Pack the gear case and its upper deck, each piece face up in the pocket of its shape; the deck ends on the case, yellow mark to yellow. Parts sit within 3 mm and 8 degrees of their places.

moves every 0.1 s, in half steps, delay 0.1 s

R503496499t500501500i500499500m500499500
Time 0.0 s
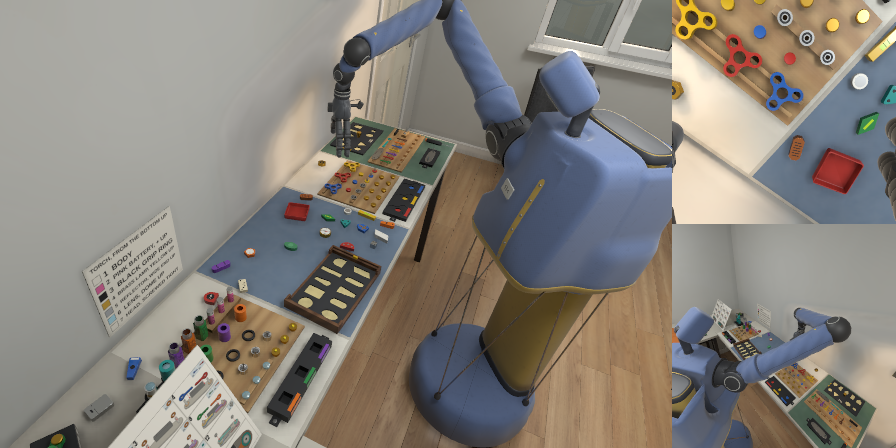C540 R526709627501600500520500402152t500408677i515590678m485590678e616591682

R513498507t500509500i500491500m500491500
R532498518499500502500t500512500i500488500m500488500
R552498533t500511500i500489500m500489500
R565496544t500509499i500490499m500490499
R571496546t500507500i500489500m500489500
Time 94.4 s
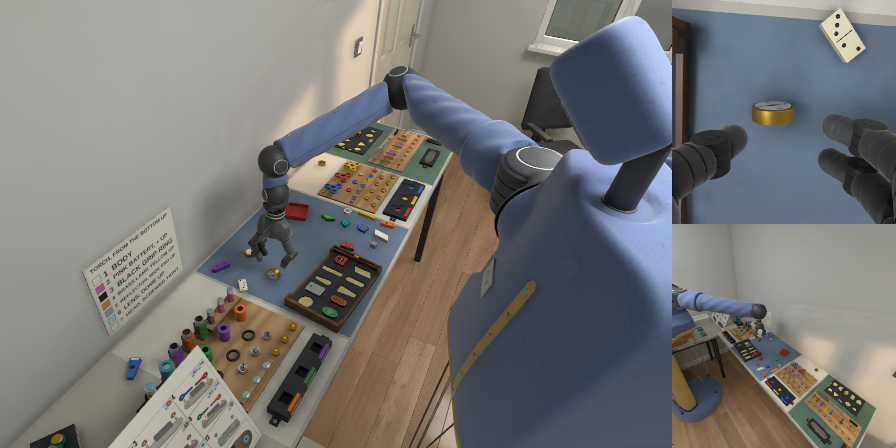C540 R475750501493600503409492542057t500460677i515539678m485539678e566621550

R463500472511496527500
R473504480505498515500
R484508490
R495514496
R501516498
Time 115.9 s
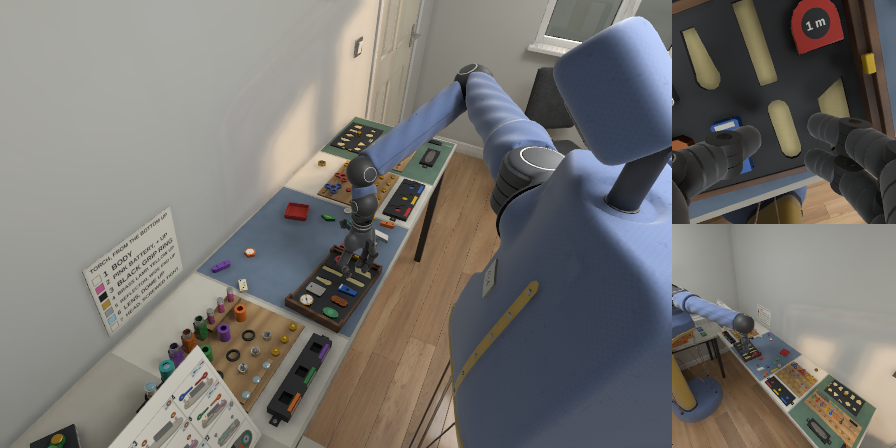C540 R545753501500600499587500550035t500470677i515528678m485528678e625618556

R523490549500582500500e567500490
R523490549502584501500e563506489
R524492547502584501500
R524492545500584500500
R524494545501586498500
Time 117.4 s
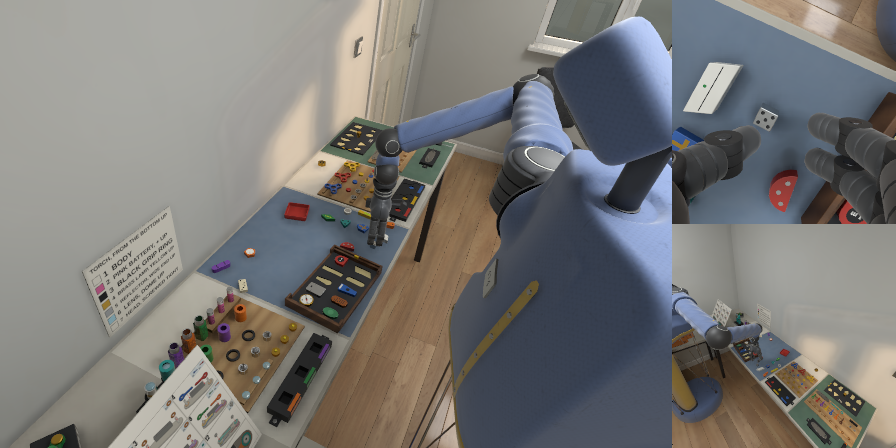C540 R564753542500600500475500403035t500470677i515528678m485528678e662620547

R533512567500550500500e527508489
R530510559502528501500e518506492
R522506544e510502495
R513502522e503498499
Re500500500
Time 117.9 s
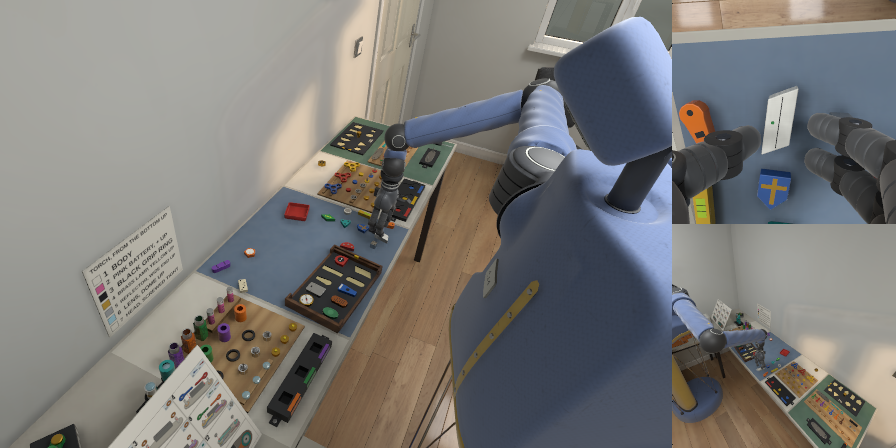C540 R570756557500600499447499415035t500470677i515528678m485528678e667621545

hold
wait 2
R501496498
hold
R499496497
hold
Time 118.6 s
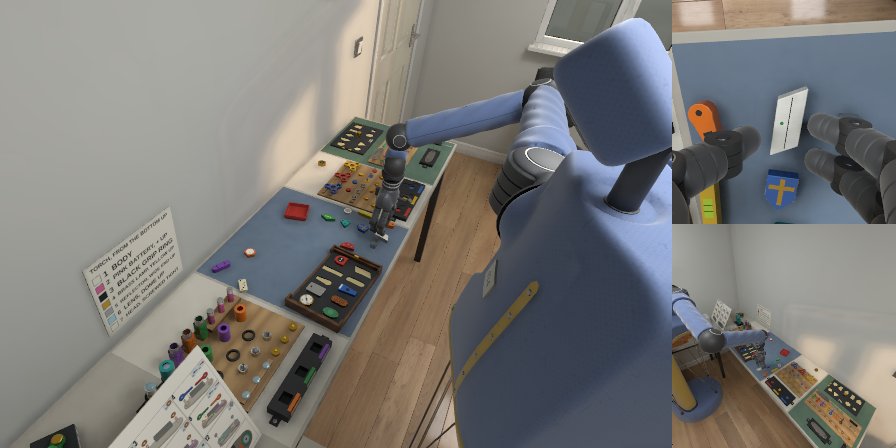C540 R571756558500600500447500415035t500470677i515528678m485528678e667621545

hold
hold
R501512496
R502526494500498500500
R502530494
R501524496t500504500i500495500m500497500
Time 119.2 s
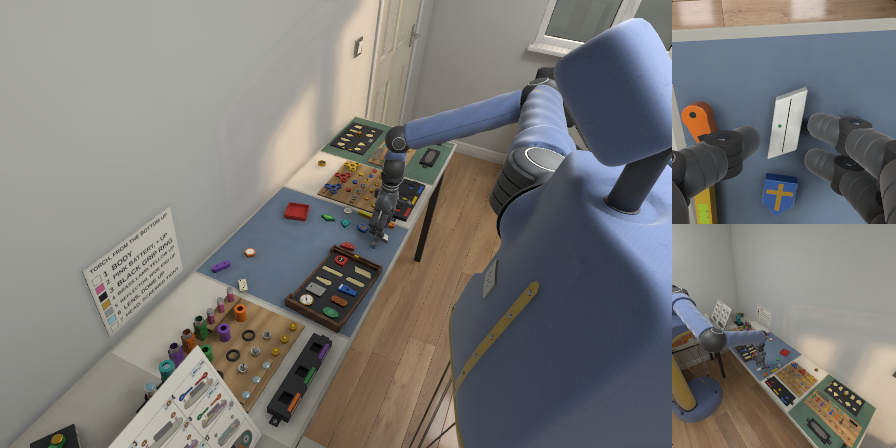C540 R571759557500600500448500415035t500470677i515528678m485528678e665621546

R501516496t500505500m500496500
R501510496t500505500i500494500e493508502
R501504496t500505500i500494500m500496500
Rt500505500i500494500m500496500
R503498499t500499500i500499500
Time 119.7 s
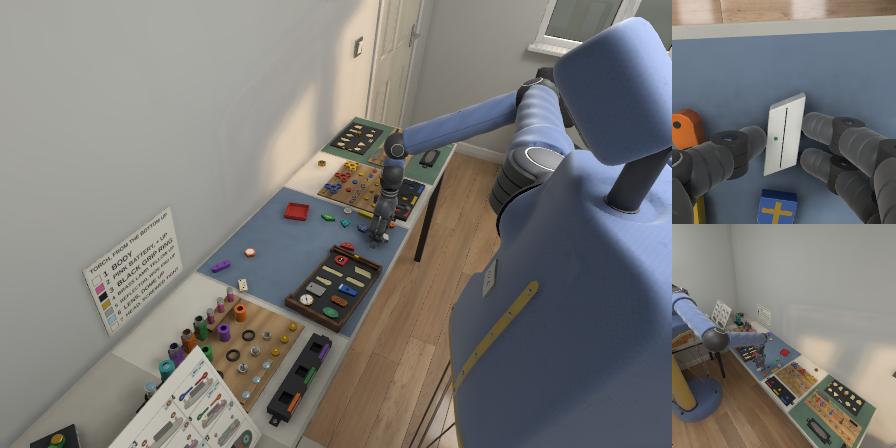C540 R571764557500600500448500414026t500475677i515522678m485524678e663621547

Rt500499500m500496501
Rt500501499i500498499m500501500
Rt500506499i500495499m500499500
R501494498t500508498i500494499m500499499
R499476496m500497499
